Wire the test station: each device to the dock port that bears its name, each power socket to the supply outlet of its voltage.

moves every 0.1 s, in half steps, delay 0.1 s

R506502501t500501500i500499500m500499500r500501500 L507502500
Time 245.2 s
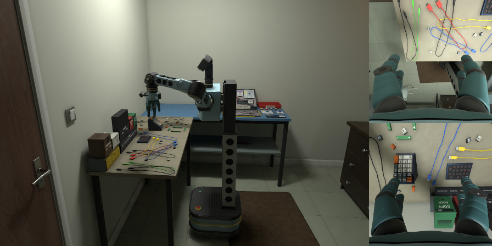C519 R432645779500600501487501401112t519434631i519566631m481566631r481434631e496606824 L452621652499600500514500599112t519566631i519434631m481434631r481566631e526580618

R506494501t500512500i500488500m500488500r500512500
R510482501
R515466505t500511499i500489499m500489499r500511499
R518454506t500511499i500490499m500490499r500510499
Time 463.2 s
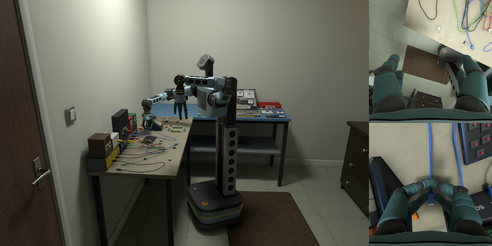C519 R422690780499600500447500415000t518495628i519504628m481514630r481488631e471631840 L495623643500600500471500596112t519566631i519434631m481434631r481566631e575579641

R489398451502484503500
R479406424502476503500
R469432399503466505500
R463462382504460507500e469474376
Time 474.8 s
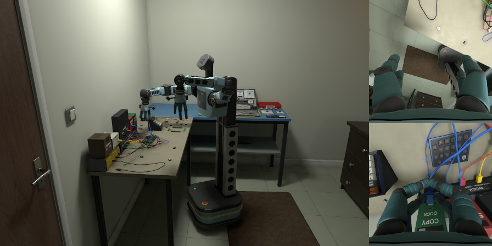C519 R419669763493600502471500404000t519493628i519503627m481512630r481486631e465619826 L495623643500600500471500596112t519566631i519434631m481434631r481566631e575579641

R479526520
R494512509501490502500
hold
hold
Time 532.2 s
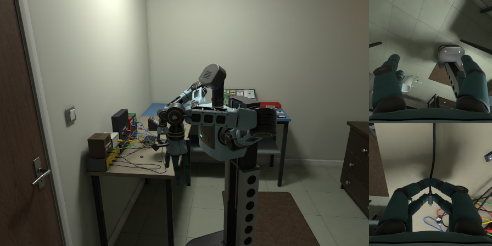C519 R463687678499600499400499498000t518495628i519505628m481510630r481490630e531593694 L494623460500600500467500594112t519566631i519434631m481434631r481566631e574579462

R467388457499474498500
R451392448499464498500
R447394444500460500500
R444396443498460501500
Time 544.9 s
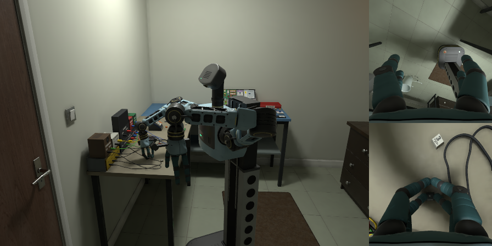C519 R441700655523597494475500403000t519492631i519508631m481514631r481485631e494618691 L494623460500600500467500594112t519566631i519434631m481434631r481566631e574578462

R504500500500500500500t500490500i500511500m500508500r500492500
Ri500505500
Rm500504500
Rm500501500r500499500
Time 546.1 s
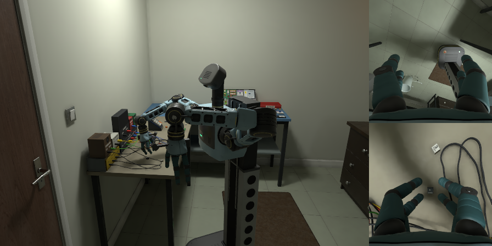C519 R441690655523597494475500403030t519477631i519523631m481523631r481477631e496613692 L494623460500600500467500594112t519566631i519434631m481434631r481566631e574578462

hold
hold
R520500495500488500500t500501500i500498500m500499500r500501500
R539500490500476500500t500504499i500493499m500494499r500506499
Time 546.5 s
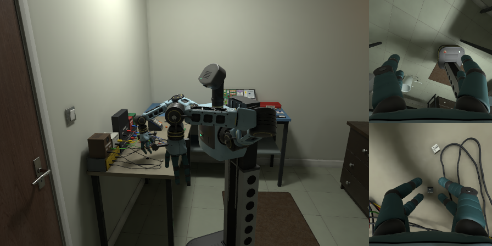C519 R441689655524597494475500403030t519477631i519523631m481523631r481477631e496613692 L494623460500600500467500594112t519566631i519434631m481434631r481566631e574578462

R562500483500460500500t500501500i500499500m500500501r500500501
R576500479501450502500m500500501r500499500
R588500474498442501500m500501500e515490505
R589500473500440500500r500499500e511490503
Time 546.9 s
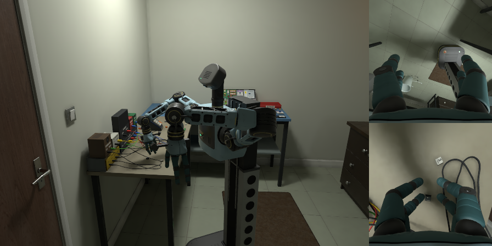C519 R449689653524597499494500400025t519479631i519520631m481521631r481479631e499608693 L494623460500600500467500594112t519566631i519434631m481434631r481566631e574578462

R579500475500444500500e509496504
R567504480500454500500e499498498
R547514485499468498500
R531528490499480498500
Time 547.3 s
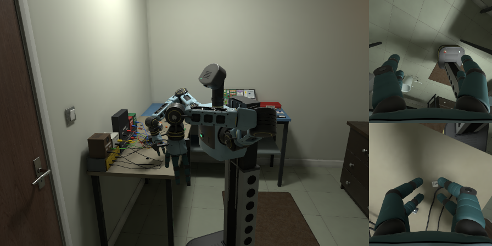C519 R461689649523597506524500403027t519478631i519521631m481521631r481478631e503603694 L494623460500600500467500594112t519566631i519434631m481434631r481566631e573578462

R517542497
R508552498500496500500
R504550500
R503538501t500505500i500495500m500496500r500505500
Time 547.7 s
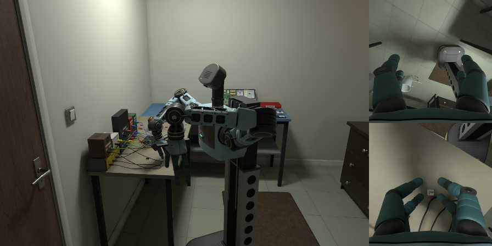C519 R466696648523597508535500406027t519478631i519521631m481521631r481478631e501605693 L494623460500600500467500594112t519566631i519434631m481434631r481566631e573578462

R503522501
R504510500t500505500i500495500m500496500r500505500
Rt500505500i500495500m500496500r500505500
Rt500505500i500495500m500496500r500505500
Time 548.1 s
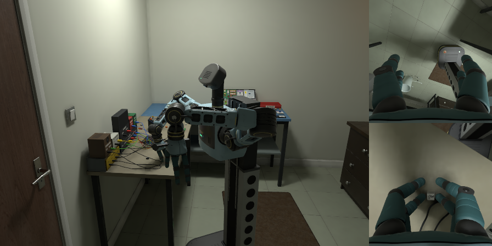C519 R466701648523597508535500407017t519483631i519517631m481518631r481482631e500608693 L494623460500600500467500594112t519566631i519434631m481434631r481566631e574578462

Rt500505500i500495500m500496500r500505500
Rt500505500i500495500m500496500r500505500
Rt500505500i500495500m500501500r500501500
Rt500505500i500495500r500500499
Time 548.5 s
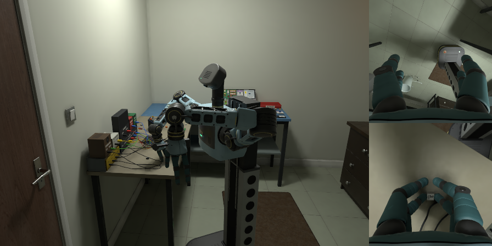C519 R466700648522597509535500406007t519489631i519512631m481515631r481485631e500608693 L494623460500600500467500594112t519566631i519434631m481434631r481566631e573578462

Rt500505500i500495500
Rt500501499i500498499m500497499r500504499
Rt500503498i500494497m500492498r500509498
Rt500502498i500496497m500494498r500507498
Rt500502499i500497498m500495499
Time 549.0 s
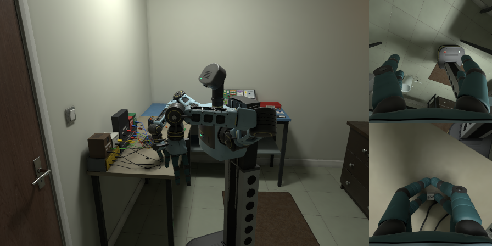C519 R466701648522597508535500406000t519494630i519507630m481514631r481486631e500608693 L494623460500600500467500594112t519566631i519434631m481434631r481566631e573578462

hold
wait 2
R507490500500496500500
R514480503500492500500
R530480510500482500500
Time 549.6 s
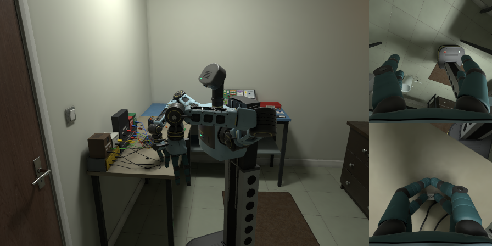C519 R466700648522597509536500407000t519494630i519507630m481515631r481487631e500608693 L494623460500600500467500594112t519566631i519434631m481434631r481566631e573578462

R543490513500474500500m500495498
R541508513500476500500
R529520508500484500500r500505499
R515520505t500497500i500501500m500498499r500502499
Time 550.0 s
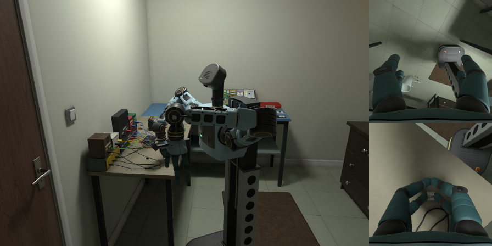C519 R472699650521597511548500412000t519494630i519507630m481515631r481487631e503602693 L494623460500600500467500594112t519566631i519434631m481434631r481566631e573578462

Rt500490501i500509501m500503500r500496500
Rt500486501i500514501m500506500r500493500
Rt500488500m500507500r500492500
Rm500505500r500493500
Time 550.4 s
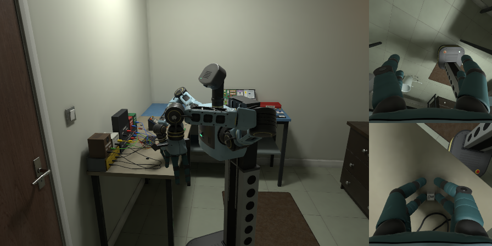C519 R473701650521597511550499413018t519482631i519516631m481518631r481483631e503603693 L494623460500600500467500594112t519566631i519434631m481434631r481566631e573578462

hold
Rr500499500
R503496501t500494500i500507500m500506500r500494500
R501478502r500494500
R498456504m500505500
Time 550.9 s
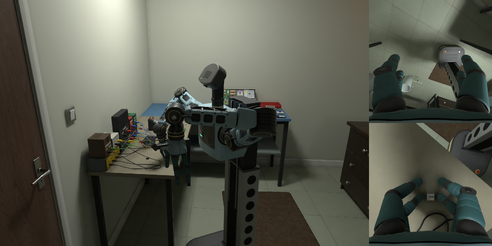C519 R473700650521597511550499413030t519477631i519522631m481523631r481477631e503602693 L494623460500600500467500594112t519566631i519434631m481434631r481566631e573578462

R487426510
R475404517
R465394524
R464394525
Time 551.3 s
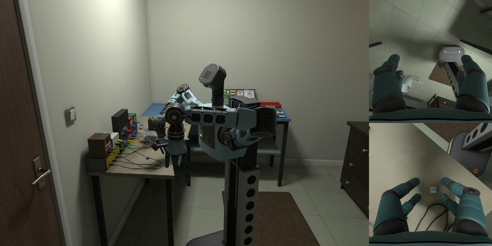C519 R470690652521597512550500413039t519472631i519528631m481528631r481472631e507596693 L494623460500600500467500594112t519566631i519434631m481434631r481566631e573578462

R470412523
R478432518
R488460512
hold
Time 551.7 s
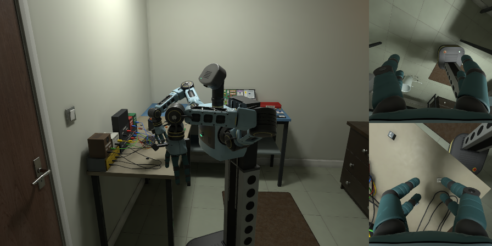C519 R464674656521597511549500413039t519472631i519528631m481528631r481472631e513591693 L494623460500600500467500594112t519566631i519434631m481434631r481566631e573578462

hold
hold
hold
hold
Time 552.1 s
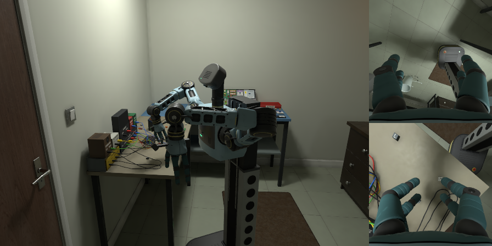C519 R463671656521597511550499413039t519472631i519528631m481528631r481472631e513591693 L494623460500600500467500594112t519566631i519434631m481434631r481566631e573578462

hold
hold
hold
hold
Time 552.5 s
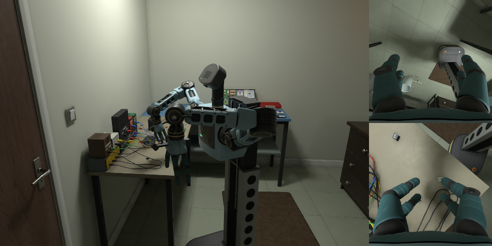C519 R463672656521597511550499413039t519472631i519528631m481528631r481472631e513591693 L494623460500600500467500594112t519566631i519434631m481434631r481566631e573578462

hold
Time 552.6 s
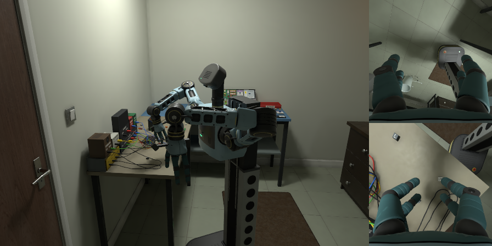C519 R463672656521597511550499413039t519472631i519528631m481528631r481472631e513591693 L494623460500600500467500594112t519566631i519434631m481434631r481566631e573578462

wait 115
R503500501
hold
hold
hold
hold
hold
hold
hold
hold
hold
hold
hold
hold
hold
hold
hold
hold
hold
hold
hold
hold
hold
hold
hold
hold
hold
hold
hold
hold
hold
hold
hold
hold
done
